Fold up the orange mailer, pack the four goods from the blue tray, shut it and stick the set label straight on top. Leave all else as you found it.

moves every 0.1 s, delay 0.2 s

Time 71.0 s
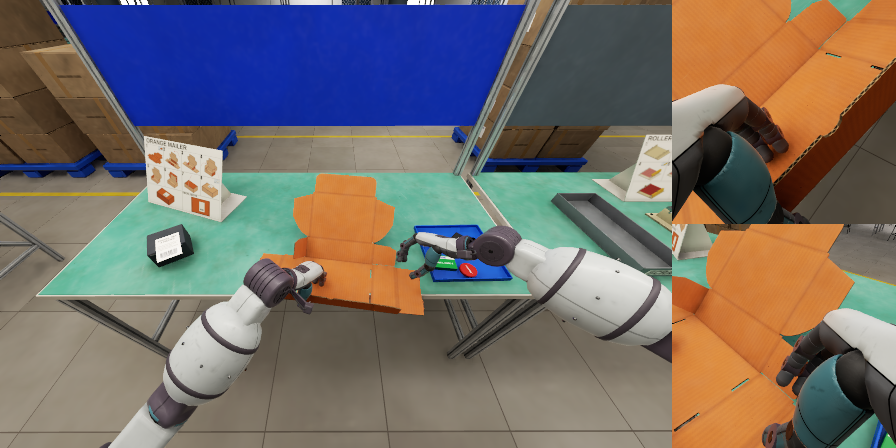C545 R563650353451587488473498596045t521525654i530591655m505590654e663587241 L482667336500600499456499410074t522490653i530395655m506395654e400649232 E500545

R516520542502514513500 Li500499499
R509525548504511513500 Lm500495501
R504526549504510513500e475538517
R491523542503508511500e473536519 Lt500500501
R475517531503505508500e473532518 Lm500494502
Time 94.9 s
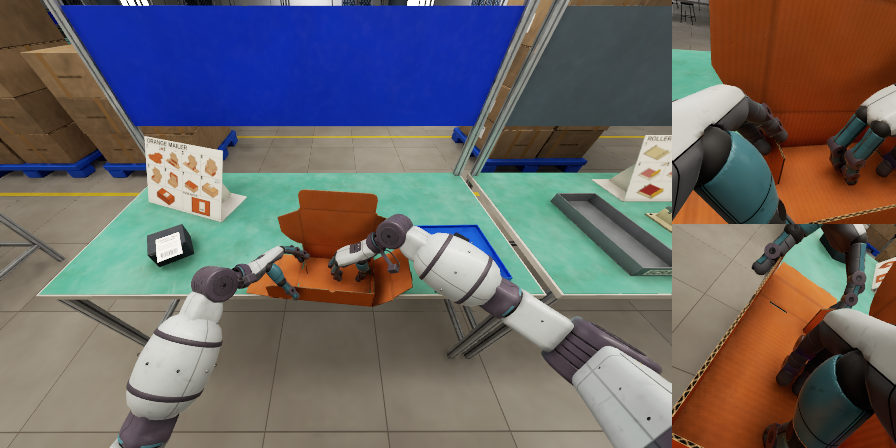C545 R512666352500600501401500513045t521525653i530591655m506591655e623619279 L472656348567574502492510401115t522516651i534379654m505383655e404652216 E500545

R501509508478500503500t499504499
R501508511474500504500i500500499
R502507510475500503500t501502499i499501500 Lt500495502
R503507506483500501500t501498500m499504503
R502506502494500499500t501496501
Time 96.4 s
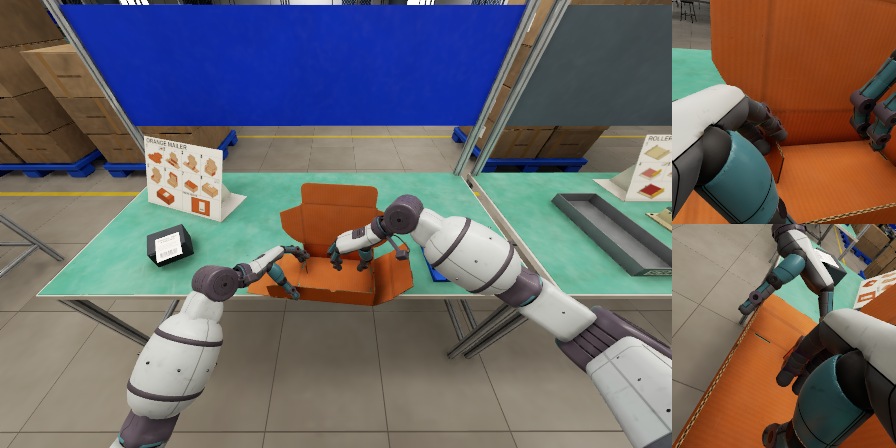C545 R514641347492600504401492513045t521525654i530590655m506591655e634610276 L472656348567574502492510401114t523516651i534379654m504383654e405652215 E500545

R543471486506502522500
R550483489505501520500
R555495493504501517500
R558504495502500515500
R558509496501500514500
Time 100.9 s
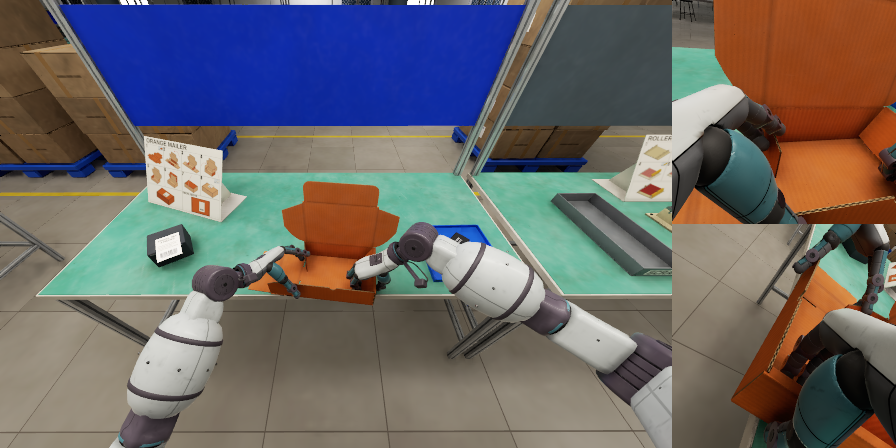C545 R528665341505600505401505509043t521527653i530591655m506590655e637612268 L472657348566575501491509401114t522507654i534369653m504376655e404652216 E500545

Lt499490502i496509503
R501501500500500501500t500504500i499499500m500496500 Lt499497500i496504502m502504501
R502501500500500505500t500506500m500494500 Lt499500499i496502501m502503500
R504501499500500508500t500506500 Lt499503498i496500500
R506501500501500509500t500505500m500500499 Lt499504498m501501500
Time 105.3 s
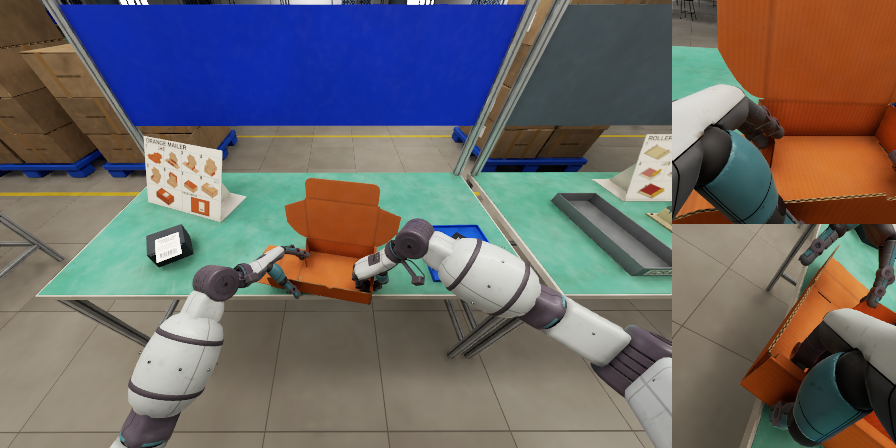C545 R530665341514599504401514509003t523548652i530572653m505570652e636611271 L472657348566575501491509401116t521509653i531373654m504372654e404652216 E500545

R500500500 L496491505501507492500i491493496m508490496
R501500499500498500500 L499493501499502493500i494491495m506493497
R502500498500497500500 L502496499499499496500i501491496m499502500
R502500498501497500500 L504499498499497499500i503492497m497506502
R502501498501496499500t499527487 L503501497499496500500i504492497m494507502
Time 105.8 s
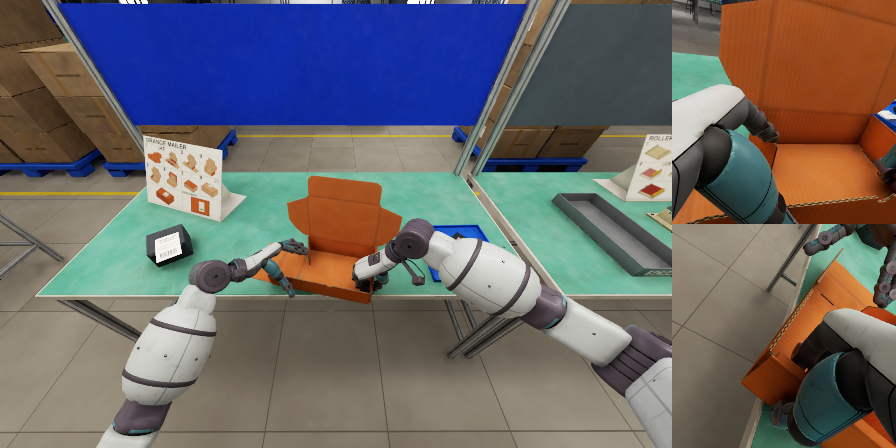C545 R530665340514599504401514508003t523548652i529572653m506569651e637610270 L471653349574567496483512402119t521520649i522373653m512357650e401650219 E500545

R501501497500495499500 L502501494500496500500i504493497m497505502
R501500497500495500500 L502500493500495500500t500499500i505495498m497503501
R502500496500495500500 L502501491500495500500t500499500i504495498e511505484
R503500496500495499500 L502501488500495500500e511504481
R502500497500495499500 L501500487500495500500m500500499e509502480
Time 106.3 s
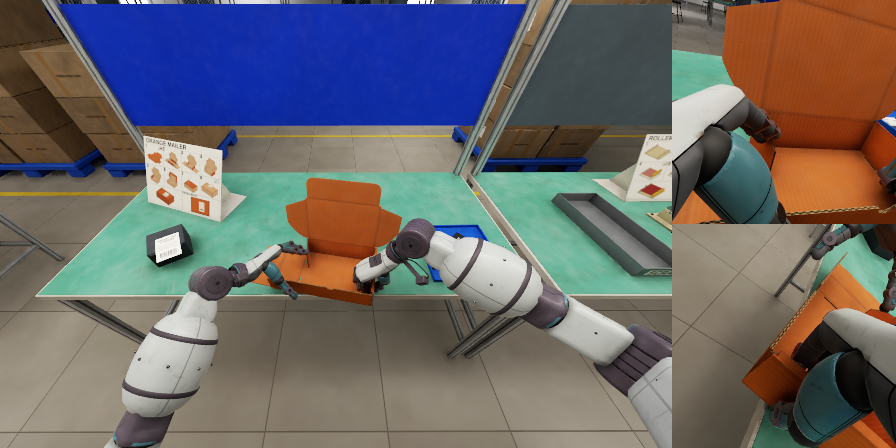C545 R531665339513599505401513501003t523548651i529572653m506569651e638610270 L473653347574567501491512401119t521519649i528370653m506365652e405652212 E500545

R502499498500495499500t498527488m501490495 L501499487500496500500e508501481
R502501497500495499500 L501501488500496500500
R501501498500496500500 L501501490500496500500m501499500
R501500498500496500500 L501500492500497500500
L501500494
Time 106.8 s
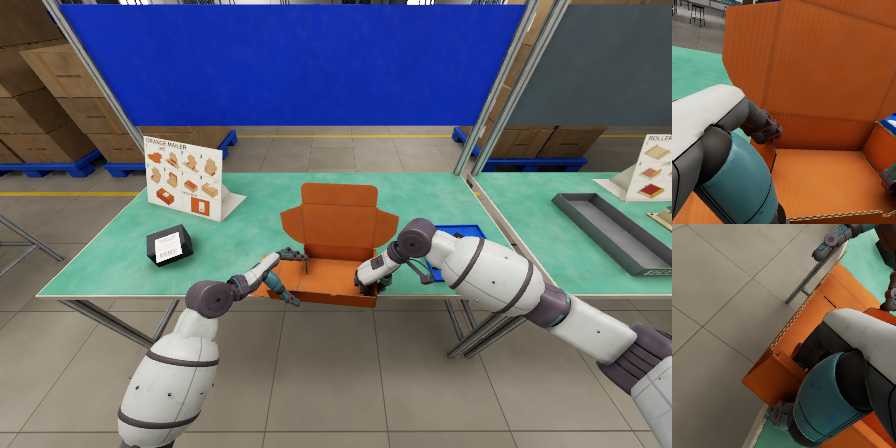C545 R532665337514599506401514492003t523547651i529572653m506569651e638609271 L473654341574567508500512401119t521518649i529370653m505365651e410653202 E500545

L501501496500499500500
R500500500
L500500500
hold
Rt497528488m501490494
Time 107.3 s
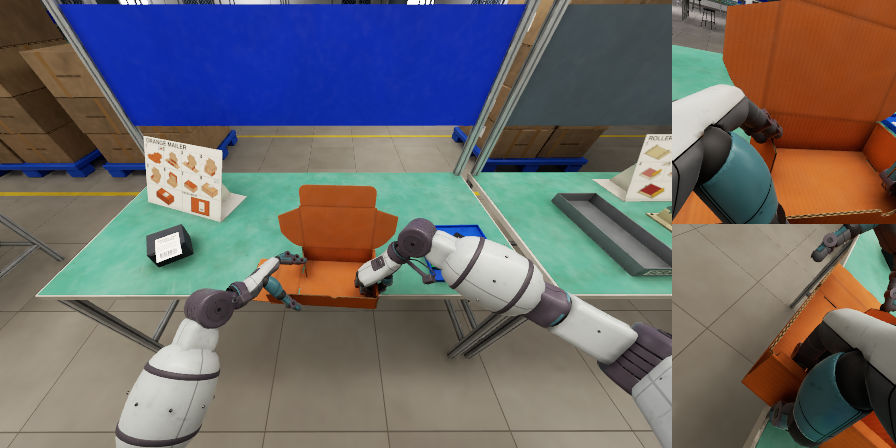C545 R532665337513599507402514490003t523547652i529572653m506569651e638608271 L474654338574567510502512401119t521518649i529370653m506364652e411653200 E500545

hold
hold
L500499499
L500499498
hold
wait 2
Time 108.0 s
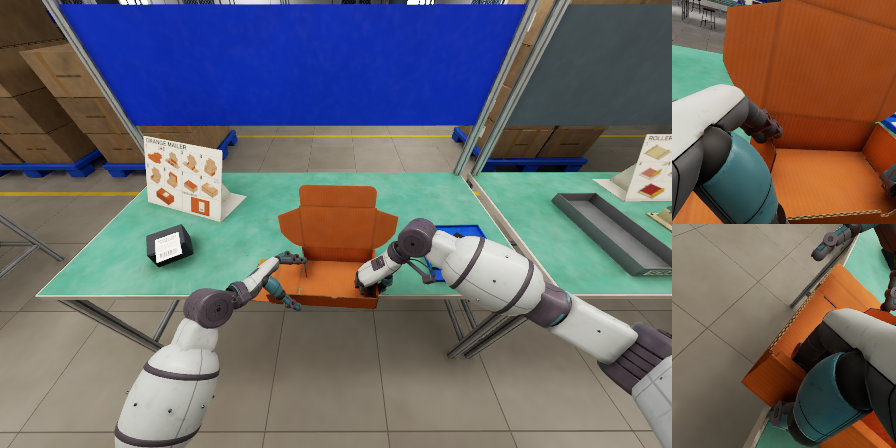C545 R532665337513599507402514490003t523547652i529572653m507569651e638608271 L473653338574567510502512401119t521518649i529370653m506364652e411653199 E500545

R500500500501499500500 L500500503500504500500t500502499i501492496m500499499
L500500505500506500500i501492496m500498499
R501500500500498499500t496528487i500485495 L499500505i500492496
R501500500500497499500 L500501503500500500500t500501499m500498499
R501500500500497500500 L501500501500498500500i500494497
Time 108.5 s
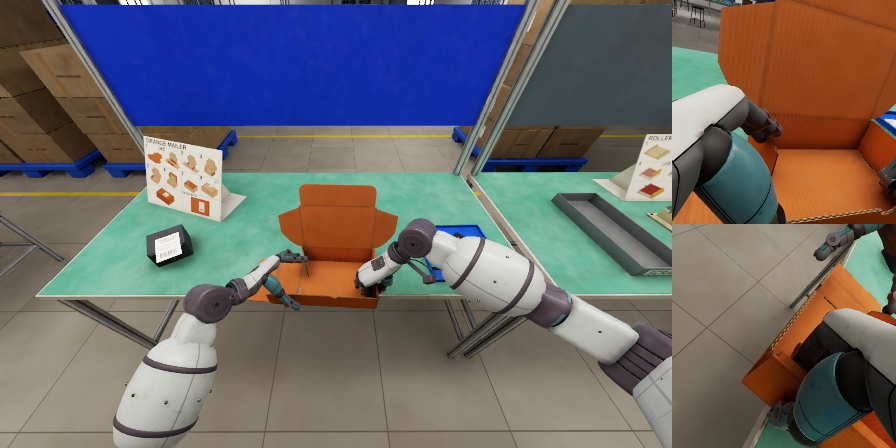C545 R533665337513599507402514488003t523547652i529572653m507569651e638608271 L473653339574567506497512401119t521520648i530368652m506363651e407652203 E500545

R501500500500497500500 L502500500500498500500
R501500501500497500500 L502500500500498500500
R501500501500497499500 L501500500500497500500
R501500501500497499500 L500500499500497500500
L500500497500498500500
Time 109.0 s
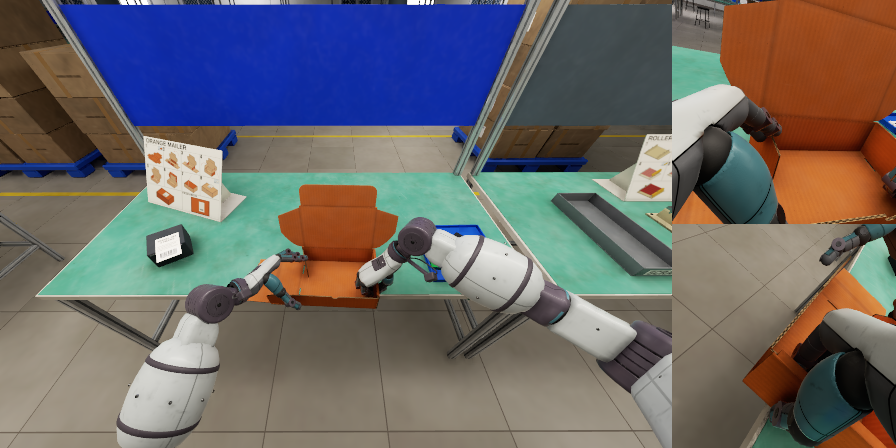C545 R533665337513599507402514484003t523547652i529572653m507568650e638608272 L474653340574567509501512401119t521521648i530367652m506362650e410653202 E500545

R500500500501498500500 L501500497500499500500m500500501
L501500497500499500500
hold
R500500500
hold
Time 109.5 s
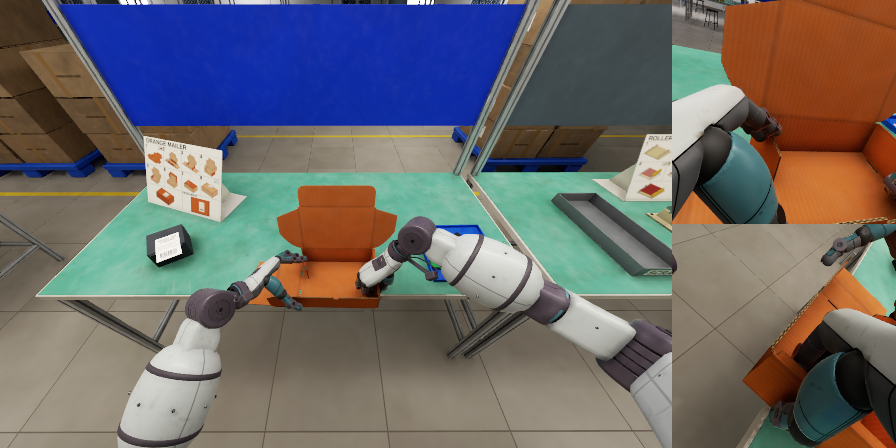C545 R533665338513599508403514481003t523547652i529572653m507568650e638608272 L474653339574567511504512401119t521521648i530367652m506362651e412654199 E500545

hold
L500500504502503495500
L499500507504505492500
L498500509
Rt495528487 L500500509500501501500
L502502506498500508500m500500499
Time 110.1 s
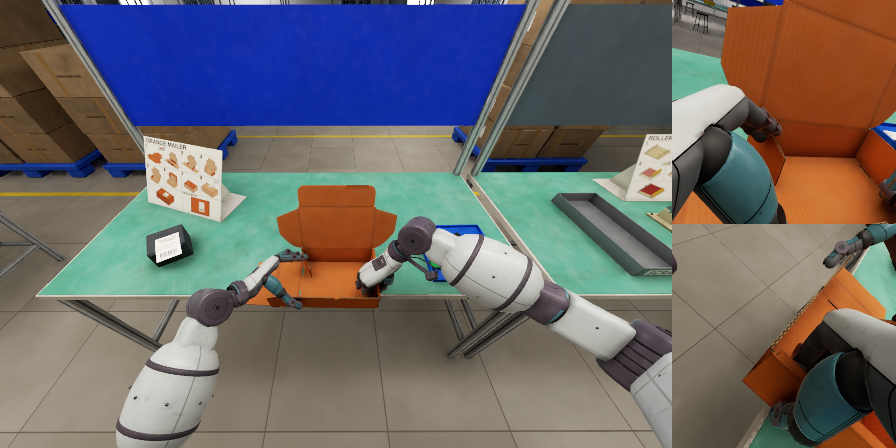C545 R533665338513599508403514481003t523547652i529572653m507568650e638608272 L474653341578561510501515401119t521521648i530367652m506363651e409653201 E500545

L503504502496499512500
L502507500496499511500
L501508500498499508500
L500507500499499505500i499495496
Li497494495
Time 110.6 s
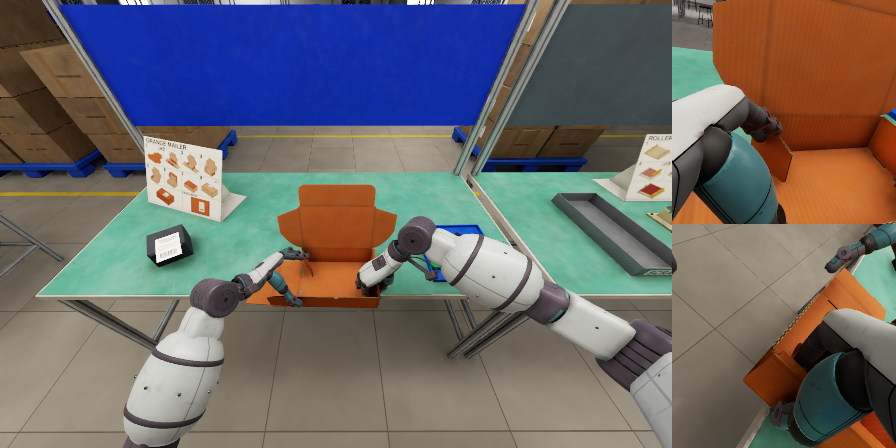C545 R533665338513599508403514482003t523547652i529572653m507568650e638608272 L474655343568573508500511401119t522521648i532366652m506363650e409654207 E500545

Li496495495
Li495498496
Lt500499501i496498498
Lt500494502i498503502m500501501
hold
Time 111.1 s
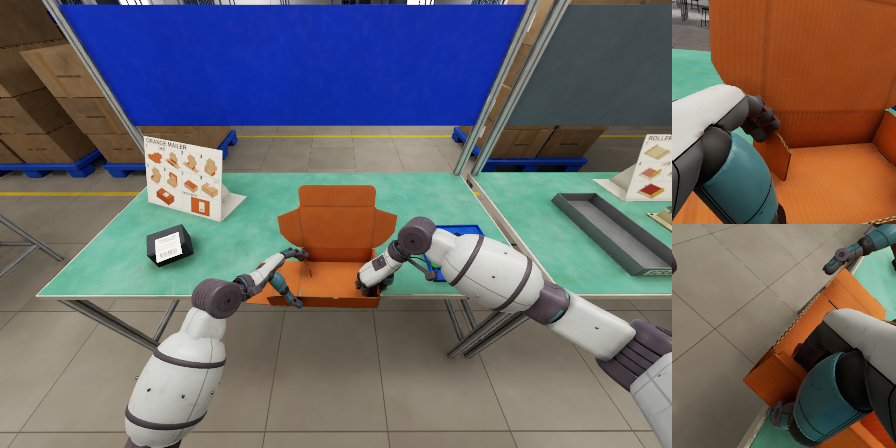C545 R533665338513599508403514482003t523547652i529573653m507568650e638608272 L474656342566574508500511401119t522522648i531361646m506363650e409654206 E500545

Rt496521491i501489496m500492496 Lm500501500
Rt498507498i500496499m500497499
Rt500499500i500501500m500501500 Li498503501
hold
Ri500501500m500501500
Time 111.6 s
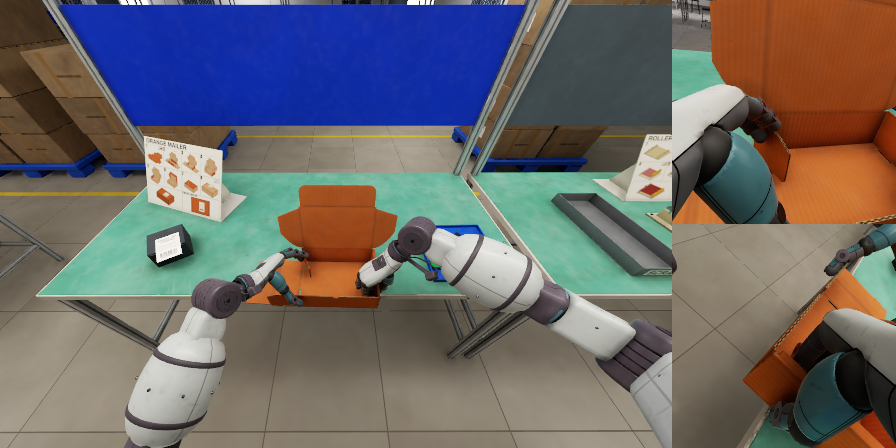C545 R533665338513599508403514481005t523546652i529573653m507569651e638608272 L474656343566574509500512401119t522517649i532361648m506364650e409654206 E500545

Rt500500499m500501500
Rt500498500i500502500m500503500
Rt499490500i500508500m500510501
Rt498484500i501514500m500516502 Li498502501
Rt499487501i501514500m499514503
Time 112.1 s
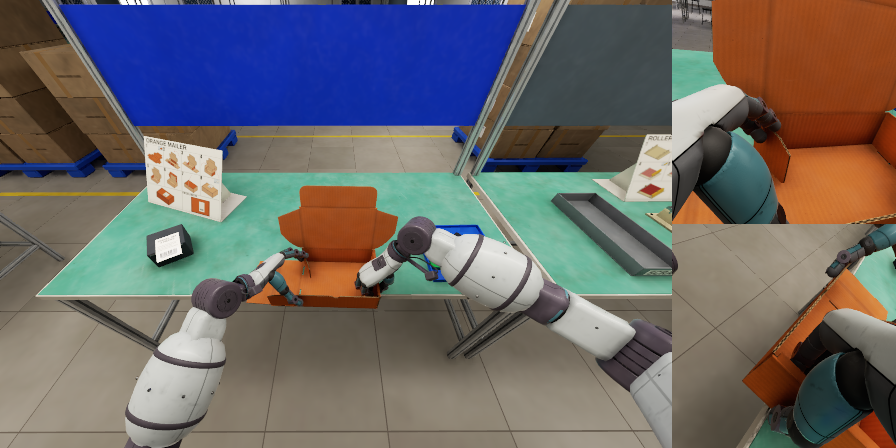C545 R533665338513599509403514481013t523542652i529578654m507574651e638608272 L474656343566574509500511401119t522516649i532362648m506364650e409654206 E500545

Rt499493501i501511500m499507502
Ri501506500m499501501 Lm500501501
Li498502501
Ri500498501
R500499501499501501500i500494501m500499501 Li498503501
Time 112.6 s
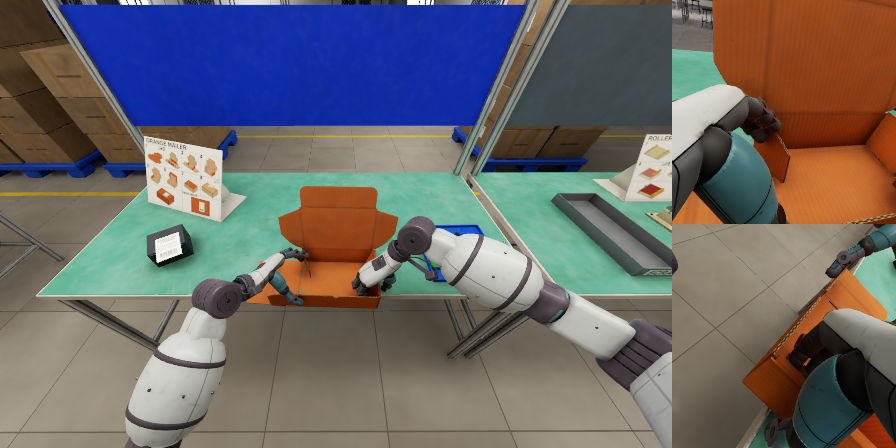C545 R533665338513599509403514481040t521530653i530594654m506587654e638608272 L474656343566574509500512401119t522516649i532363649m506365651e409654206 E500545

R500489502499507503500i500493501 Lt499498501
R500477504500513504500i500494500
R501468504500514505500i500495499e513488495
R502465504499511505500i500496499
R507463507499506505500m500500499 Li498502501m500501500
R512465511498502504500
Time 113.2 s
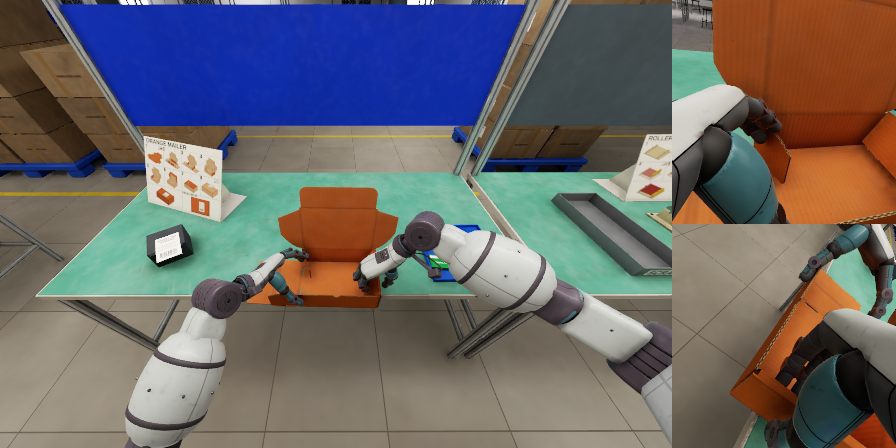C545 R533654339508600506400508498036t521530653i530587655m506586655e642604270 L474656342566574509500512401119t522515650i532364649m506365651e409654206 E500545

R515483513497500502500 Lt499497501i498503502
R515503513 Lt500496501m500501501
R509513508498500500500i500501500 Lt500495502i498504502m500502501
R503512503 Li498505501
R500511501 Lt500498501i498504501
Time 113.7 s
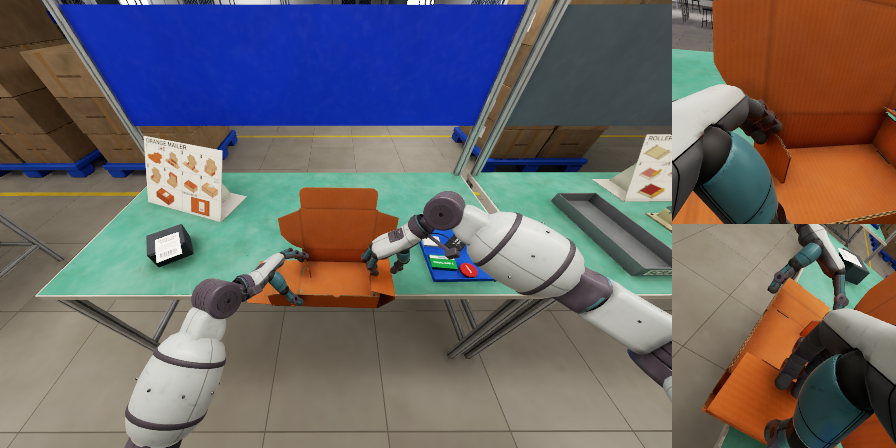C545 R539645344503600502400503501035t521530653i530585654m506586654e645600270 L474656342566574509500512401119t522513651i532364650m506366652e409654206 E500545

R500510500 Lt500501500i498502501
R501513500 Lt500502499
R501516501i500502501 Lm500499500
R502516501i500503502 Lt500504498i498502500m500498499
Ri499505503m500501501 L501504502t500506498i498501500m500497499
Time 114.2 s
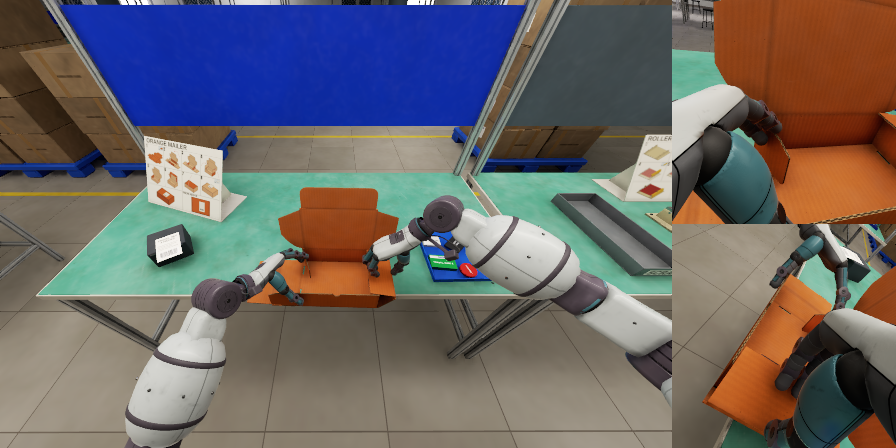C545 R539647345502600502400502501034t521530653i530583653m506585654e644601270 L474656343566574509500512401119t522513651i532364650m506367652e410654207 E500545

hold
Ri500507504m500502502 Li497502501
R504514500501501498500t500498500i500511503m500504501 Lt500500501m500500501
R507504497505504506500t500495500i500515503m500508501 L501504502t500498501i498503501m500499500
R510494493508507514500i500517502m500509501 L501505502t500492502i498507502m500502500
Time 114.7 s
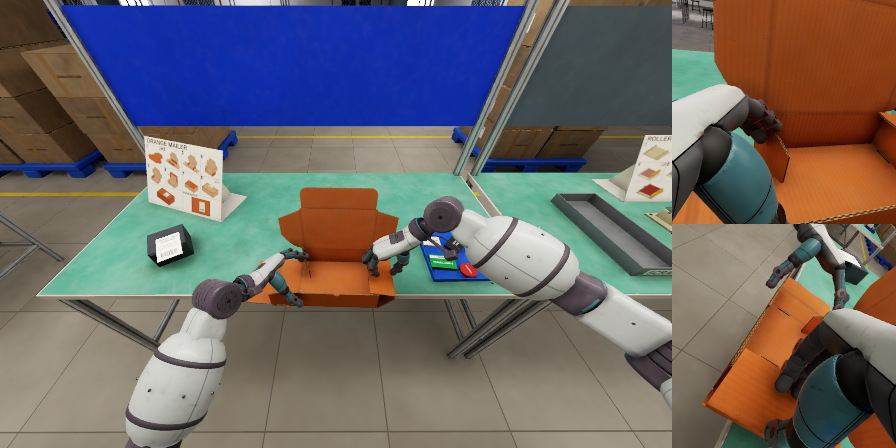C545 R539647345500600501400500501033t521530653i530581654m506585654e645601270 L474656343567574509500512401119t522519649i532363650m506365651e410654207 E500545

R512491491508506521500i500517501m500504500 Lt500499500i497503502m500501501
R515494492505503525500i500502499m500500499 L501504499i496502501m501499500
R517502494503501527500i500495499m500498499 Lt500497501i497504501m501501500
R518508497503500527500i500493499 Lt500490503i497509502m501504500
R517514497503500527500i500495499m500499500 Li497508502
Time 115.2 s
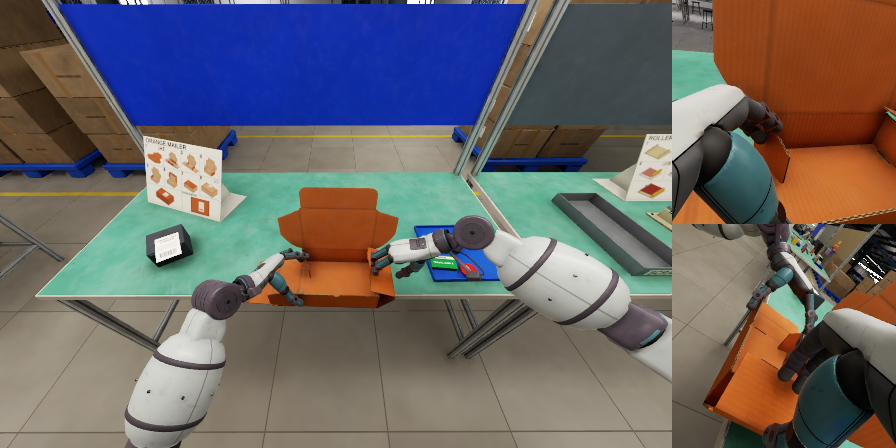C545 R543644341467594511406466508049t521525653i529597656m506592655e655601246 L474656342567574509500512401119t522517650i533363650m505364652e410654206 E500545

R514517496503500528500 Lm501502501
R507518497503501528500 L501504500t500493501i497507502m501502501
R498516498502501526500e464546480 Lt500492501i497508502m501503501
R481507499501500515500e475528494
R467497501500500501500e490508507 Lt500493503i497509504m502509504
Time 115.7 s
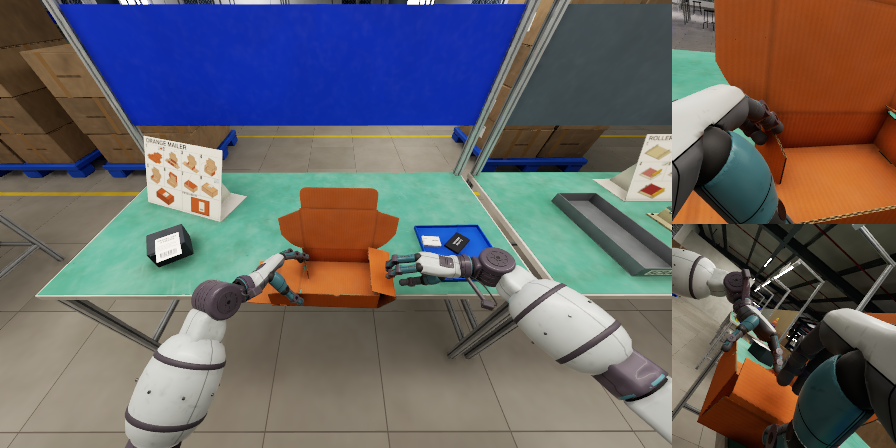C545 R548649339426565516435424506046t521525653i529591654m506591654e643622230 L474656342566574509501512401119t522509652i533366651m504366651e410654206 E500545

R464494502499500487500e509486519 Lt500493503i497510504m502508503
R470499502498500477500 Lt500495503i497508504m502506503
R479504501497500473500 Lt500497501i497506502
R485508501497500472500 Lt500498501i497504502m502501501
R489511501498500473500t501502500 Lt500497501i497503501
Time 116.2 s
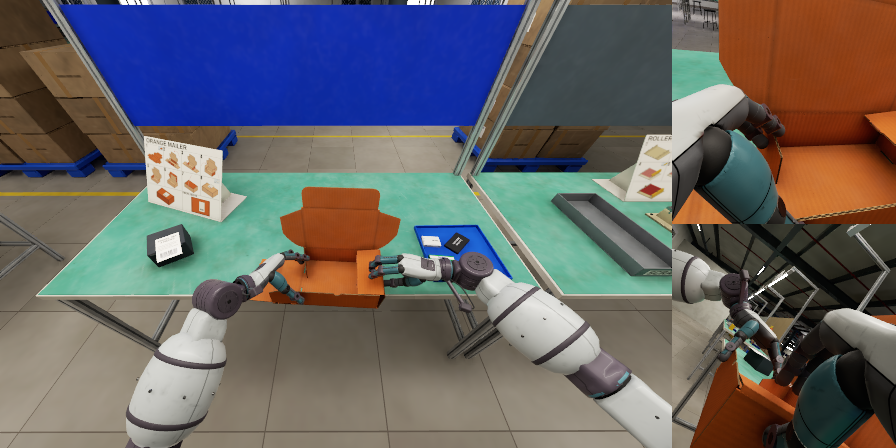C545 R533650340436576515424435506046t521524653i529591654m506591654e647614241 L474657343566574509501512401119t522510653i533370654m504371654e410654206 E500545

R491513501498499474500 Lt500498501
R492514500496496474500t501502500
R493512501495493476500t501505499i500497499m500498499 Li496501500
R496507502497495485500t500505499i500496499 Lt500501500
R499503501t500506499i500496500m500498500 Lm502501500
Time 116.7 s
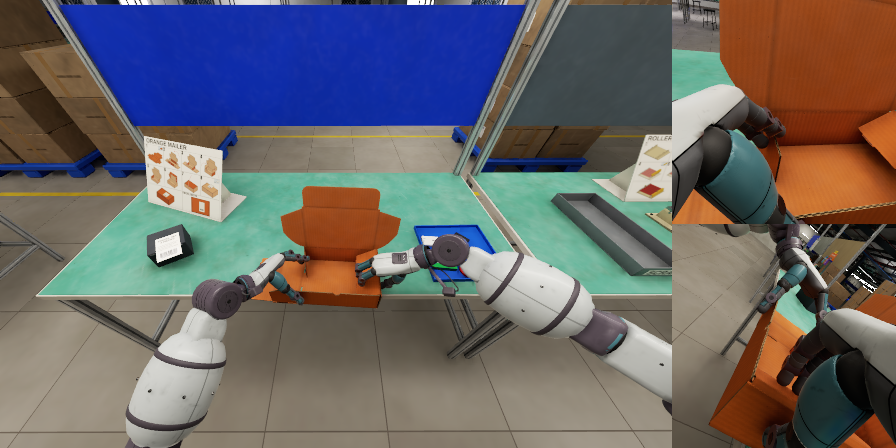C545 R530657339480598508402479505046t521524653i529591654m506591654e646604262 L474657343566574509501512401118t521509653i534371654m504371654e410654206 E500545

Rt499507499i500497500m500498500
Rt499507499i500496500
hold
Rt500503500i500498500
Rt500502500
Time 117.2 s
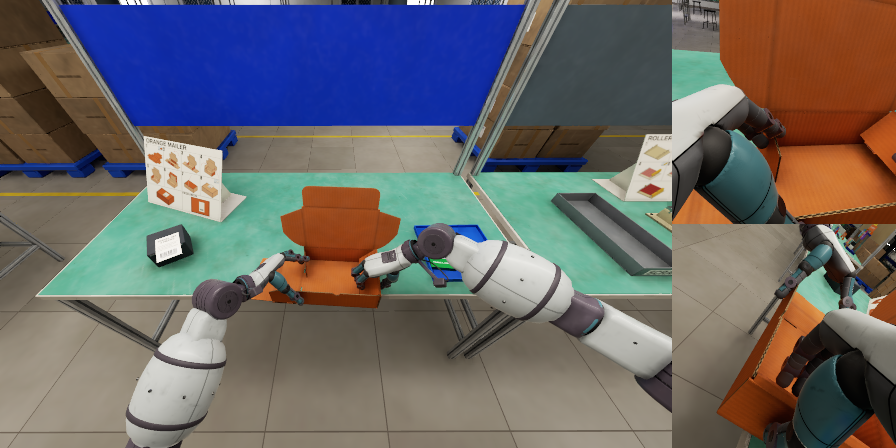C545 R530659339488599506401488502040t521527653i529588654m506588654e645604264 L474656343566574509501512401119t521511653i533372654m504371654e410654206 E500545

R499501501499500500500t500505500i500498500m500499500
R500503500499502496500t500512498i500494499m500497500
R500505500500504493500t500514498
R500508500500503491500t501515497i500491498m500495499
R500511500499501491500t502514497i500492498m500496499
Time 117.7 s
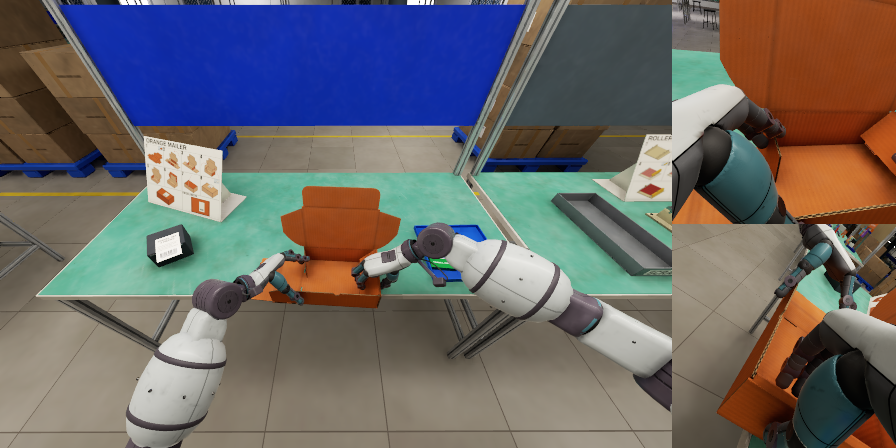C545 R530659339492600506400492504036t521529653i529585654m506586654e645604265 L474657343566574509501512401119t521511653i533372654m504371654e410654206 E500545

R500512500499500492500t502514497i500492498m500495499
R501511500500500495500t502514497
R501509500500500497500t502514497i500496500m500497500
R501508500t501514497i500496500m500497500
Rt501514497i500495500m500496500
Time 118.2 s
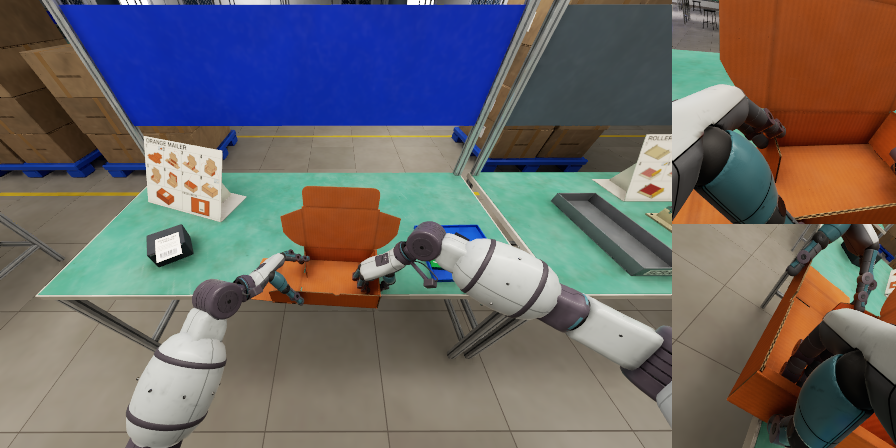C545 R532664339505600506400505506020t521538651i529576652m506580653e643605268 L474657343566574509501512401119t521511653i533372654m504371654e410654206 E500545

Rt501515496i500493498m500496499
Rt501515496i500493498m500496499
Rt501516495i500493498m500496499
Rt501509498i500497500m500498500
R499501500500499503500t501515495i500494498m500497499
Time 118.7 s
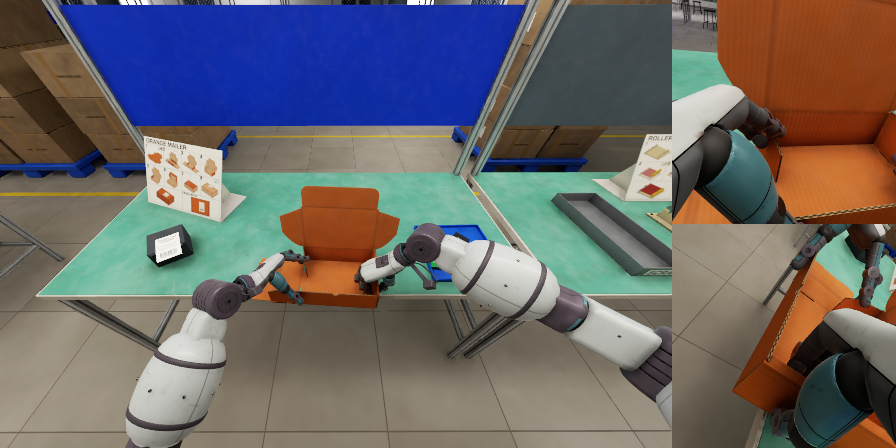C545 R532665339506600505400506506008t522544651i530571652m506575652e643605268 L474656343566574509501512401119t521511653i534371654m504371654e410654206 E500545

R501502500500499506500i500493498
R503502500500500509500t501519494i500491497m500496499
R504502500500500510500i500490497m500496500
R504502500501500509500t502518494i500488496m500495499
R504502500501500508500t502519493i499485494m500493498e508497489
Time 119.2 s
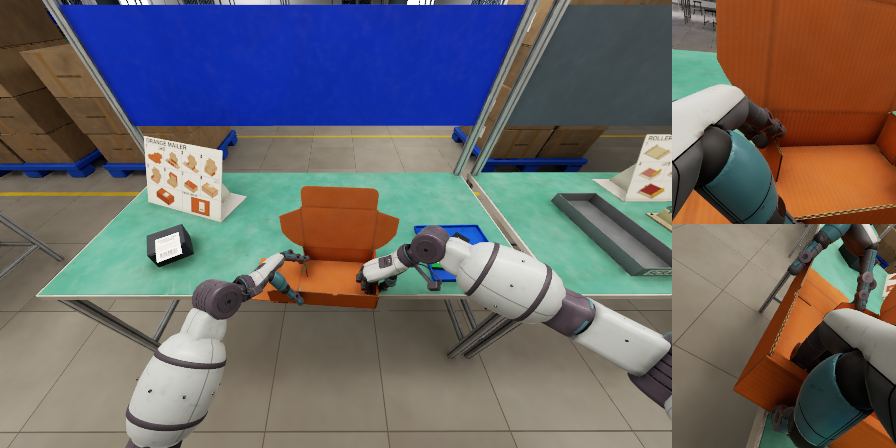C545 R533665339497600505400496506004t521547650i530571653m506572652e645605263 L474656343566574510501512401119t521511653i534371654m504371654e410654206 E500545

R505503500500500507500t502520493i499483494m501491497
R506503500500500507500t502520492i499483493
R505503501501500507500t502521492i500481493m501490496
R505503501501500506500
R505503501500500504500t502522491i499480491m500488494
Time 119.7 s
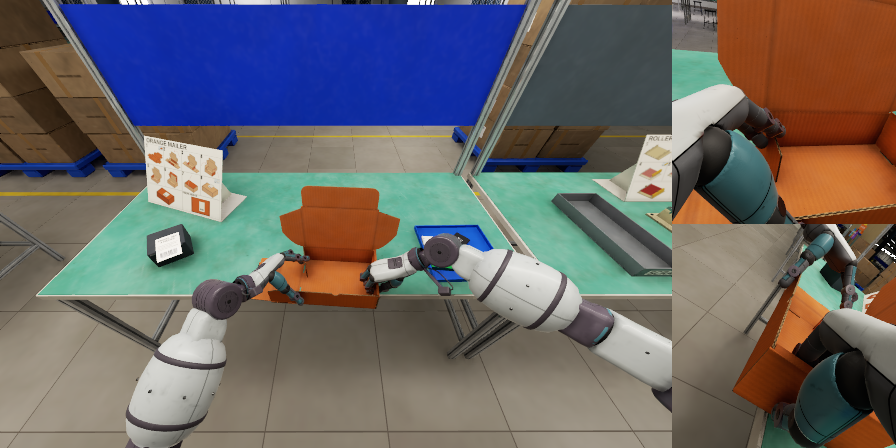C545 R534664339483598507402482506003t521549650i530572654m506573653e649604258 L474656343566574510501512401119t521511653i533371654m504371654e410654206 E500545

hold
hold
Rt503524490i500479490m501487493
hold
R500502501500500496500
R498500501499500490500
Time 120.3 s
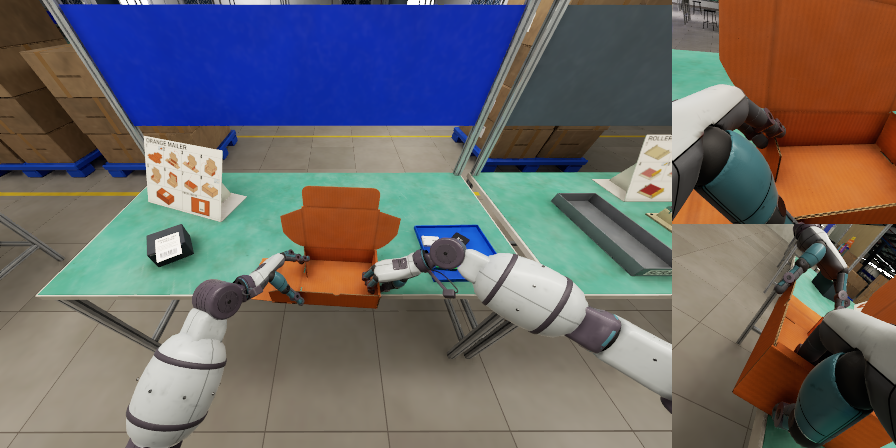C545 R535665339478597507403477505003t521549650i528572653m506573653e649604257 L474656343566574509501512401119t521511653i533372654m504371654e410654206 E500545

R497500501498500485500
R496500501499500484500
R497501501499500484500
R497501501499501484500
R498501501499501487500
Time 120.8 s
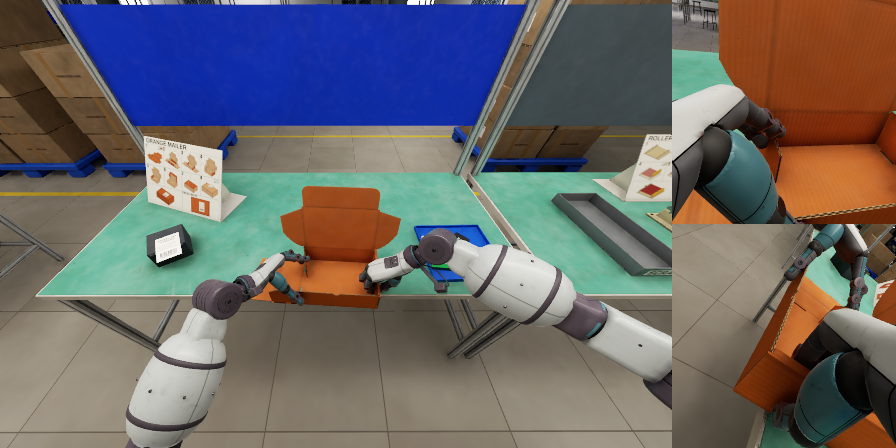C545 R534664339499600506400499505003t521548651i529571653m506571652e645603266 L474656343566574509501512401119t521511653i533372654m504371654e410654206 E500545

R499501501i501481493
hold
hold
hold
L499491497496503498500t500491503i496505502m502503501
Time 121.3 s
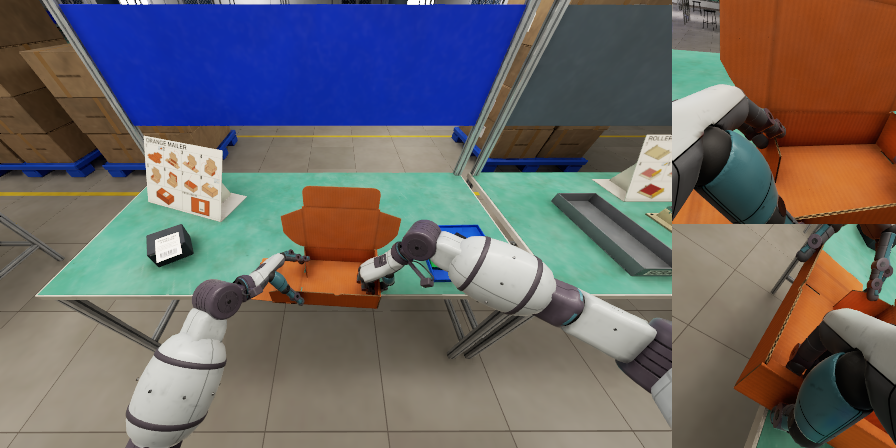C545 R534664339514599505401514506003t522546652i531570653m506570652e642603271 L474656343566574509501512401119t521511653i533372654m504371654e410654206 E500545

L497479494494504497500t500477504i496514503m502508501
L498470495494505497500t501463504i497522504m502513501
L500470497496507498500t501463501i499523503m500514500e485495522
L503475500501514504500t501472498i500517501m500511500e478491533
L507481502505521511500t501484497i500512499m500508500
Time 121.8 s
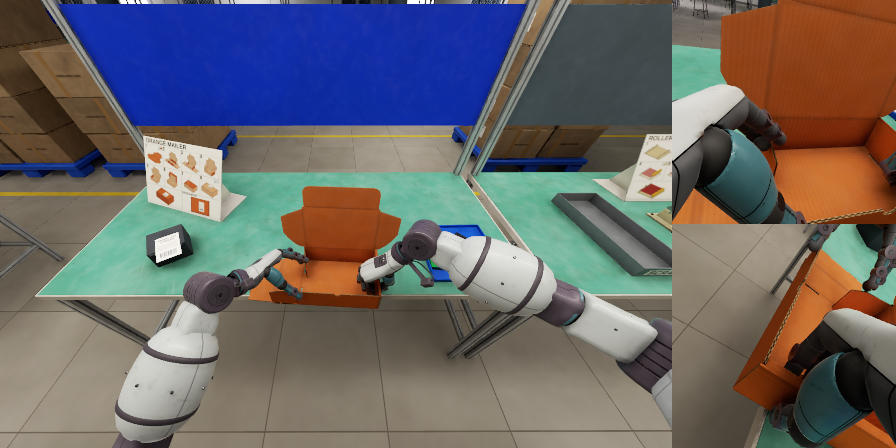C545 R534664339514599504401513506003t522546652i531569653m506570652e642603271 L474647340569572501495506400080t522485657i529389658m506381655e404652213 E500545

R500501500500499499500 L510483505508525514500t499508498i501477496m500500499
L512484506509526515500t499509498i500477496m500502499
L510490504506519511500i500484497m500504500
L505496502i500502498m500509500
L502500500500502500500i500509500m500511501
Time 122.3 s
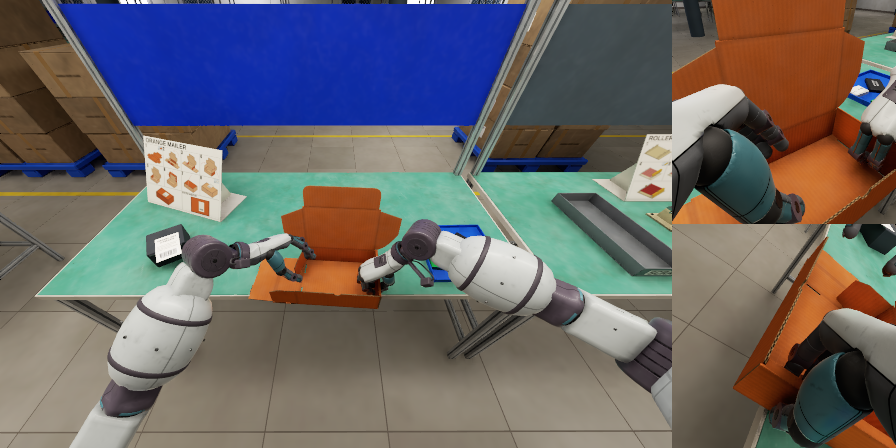C545 R534664339514599505401514506003t522546652i531569653m506570651e642603271 L477637341549586486456511411067t522473654i530382655m506390654e390643236 E500545

Li500510500m500511500
Rt501528488i498483492m500489494 Lt500501500i500511500m500511500
R500500500 Li500511500m500505500
R500501500500500500500 Li500511500m500505500
R500502501 L500500500i500511500m500503500
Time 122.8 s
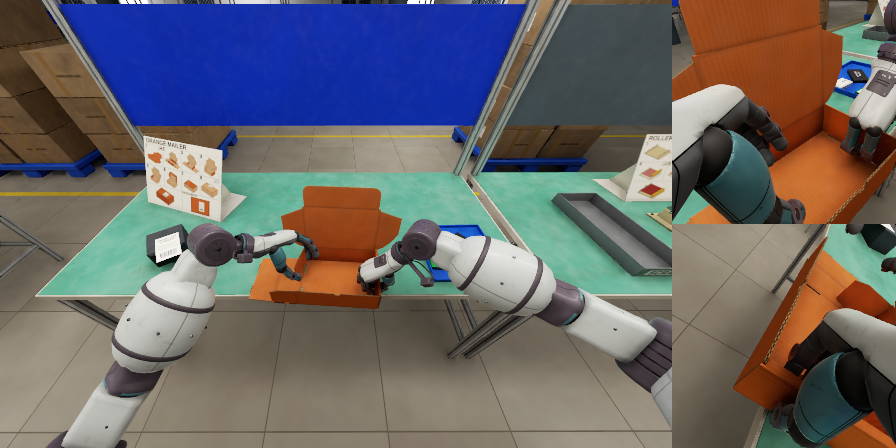C545 R534664339514599505401514506003t522546652i531569653m506570651e642603271 L478637341547587485453511413054t522474653i530395655m506405655e390643238 E500545

Lt500497500i500503500
Lt501482496i500510498m500507498
R500503501 L499501500t500501500i500502500m500501500
L498503500499498499500t500501500i500502500
L499502501499501500500t499510502i500500501m500497501
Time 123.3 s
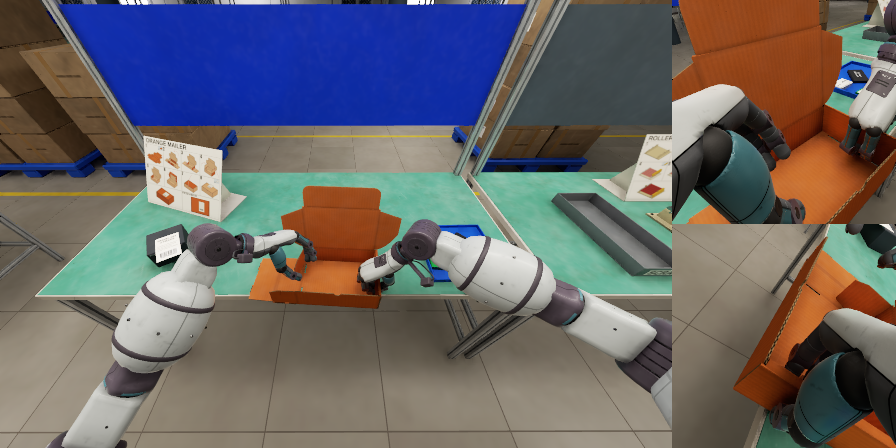C545 R534664339514599505401514506003t522546652i531569653m505570651e642603271 L478637341547587485453511413036t522466652i529408654m506412654e389643238 E500545

L506496504503511506500
L515490507508521511500
L522490509511525512500
L527494511512525511500
R501502500t501528488i498484493m501488493 L532498513513525508500e517491544
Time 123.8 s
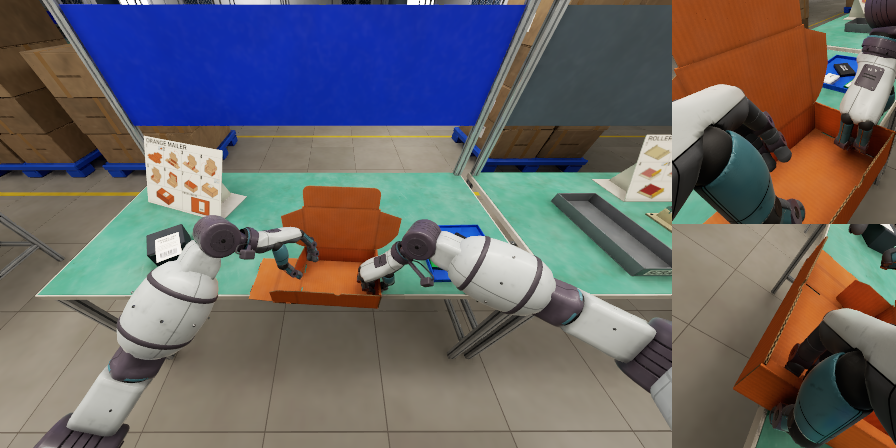C545 R534664339514599505401514506003t522546652i531569653m505569651e642603271 L481635343535592483436511424044t521474653i529409655m506410655e388638252 E500545

L536501515514526507500e522494541
L538502516515526506500
L538502516515525506500
L537503515514525506500
L538505514513524505500
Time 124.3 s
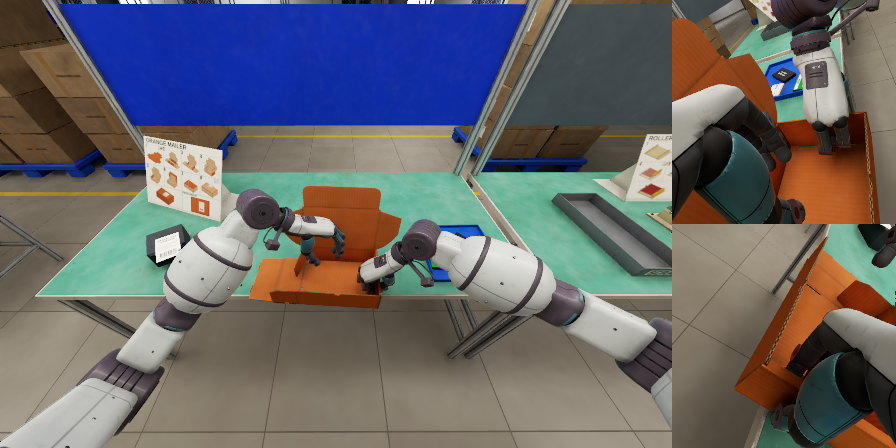C545 R534664339514599504401514506003t521546652i529569653m505569651e642603271 L498635351515599496407513467044t521474653i529409655m506410655e399633274 E500545

L539507513512521504500
L541511510509516503500
L544515507505508502500
L539516505
L521510502
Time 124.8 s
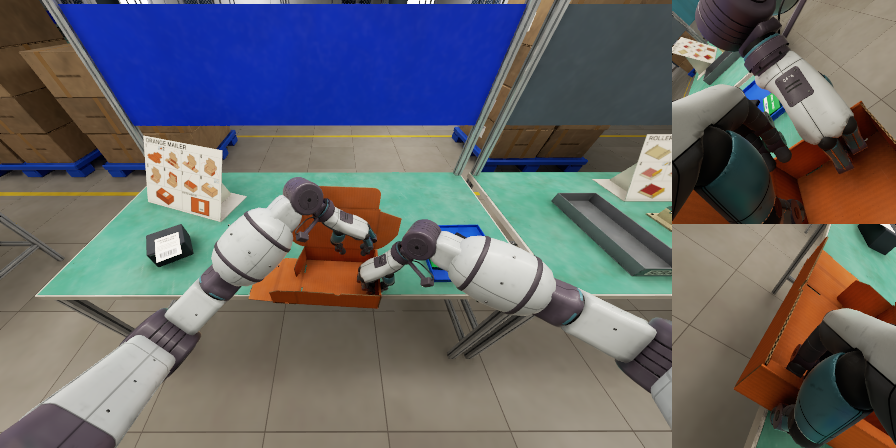C545 R534664339514599504401514505003t521546652i529569653m505569651e642603271 L519640358507599513400507506044t521474653i529409655m506410655e414629289 E500545

hold
Rt501527489m502487493
L499500500
L500502500
L498507501500500499500
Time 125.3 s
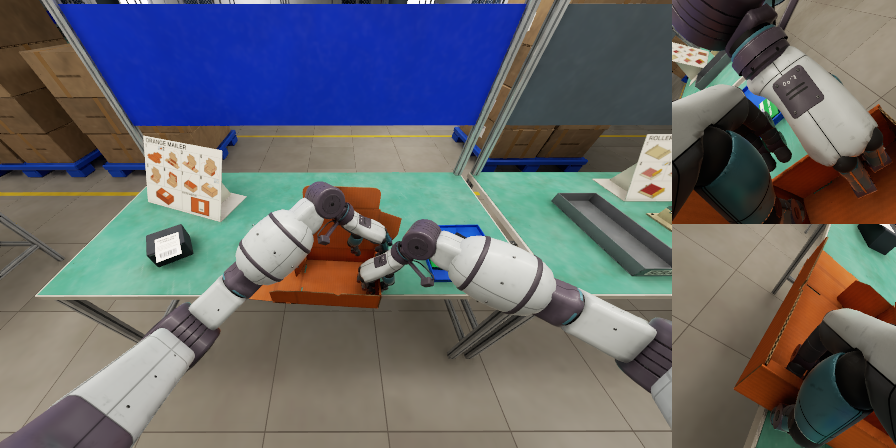C545 R534664339514599504401514506003t521546652i529569653m506569651e642603271 L527643359507599513400507506044t521474653i529409655m506410655e418630290 E500545

L496512502
L497513501
L500511501
R500504501 L501511501
R500505501 L500514501
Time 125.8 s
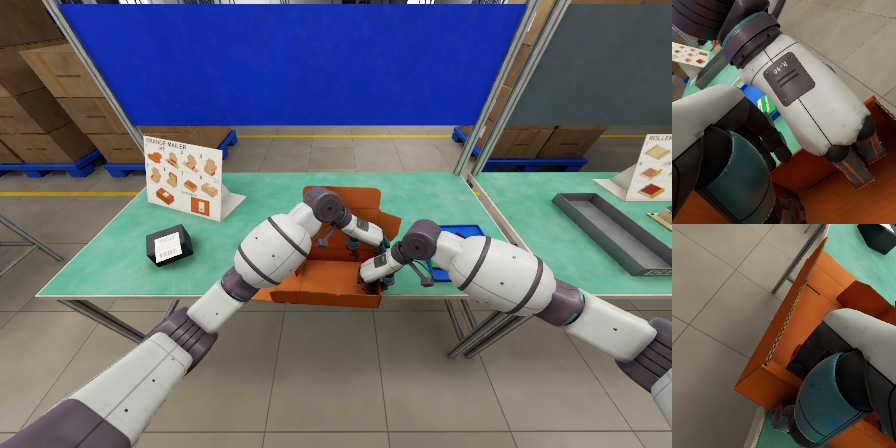C545 R534664339514599505401514506003t521545652i529569653m507569651e642603271 L526647359508599513400508506044t521474653i529410654m506410655e417631288 E500545

Rt501528488i500485494 L499518501500499501500i500498501
R500506501 L499521501i501497501
Le503506494
Li501496502
R500505501t505532486i501483493m499495499 Li501494502
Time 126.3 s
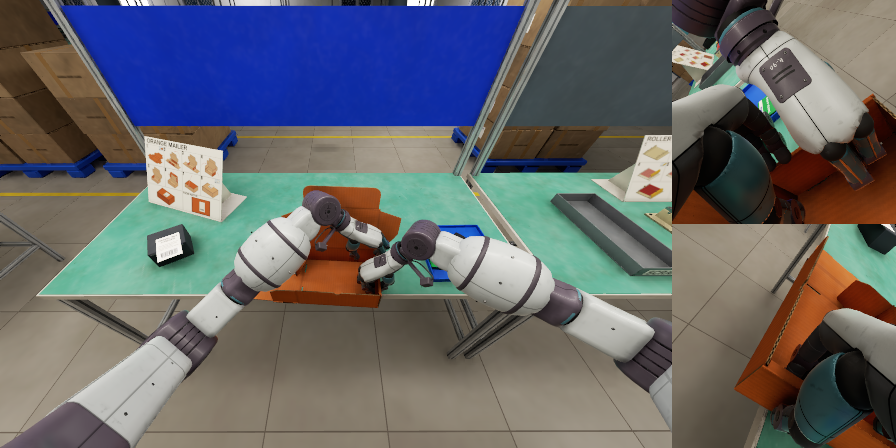C545 R534665340514599505401514506003t520545652i529569653m507569651e642604272 L526649361511598513401511505043t521475653i529412653m506410655e417633286 E500545

Li501496501m500496501
R500504501 L500502501i500496500m500495501
R499503500 L496495501m500495502
R499502500 L494488502
Rt503532486m500494497 L497482501m499497501
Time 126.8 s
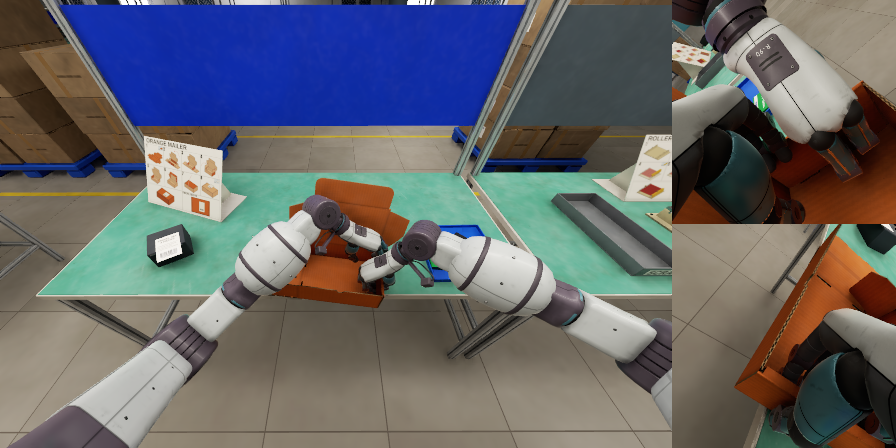C545 R534665339514599505401514506004t522544652i531568653m506568651e642604271 L525652360509599514401509505044t521475653i530409655m506411654e417633285 E500545

L502481500i500500499m499500500
L508484500i500502500m500502499
L510489500
L507494500i500502500
hold
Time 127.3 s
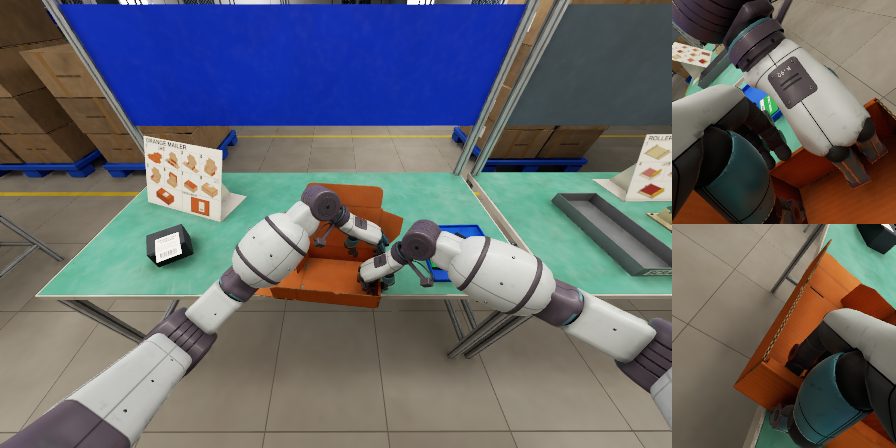C545 R534665339514599505401514506003t522545652i531569653m506568651e642604271 L526643360508599514400508505046t521475653i530408655m506408655e418631289 E500545

Rt502530487i498482492m501493497
hold
hold
L501505501498502501500
L501508502496503502500
L502509502494503503500
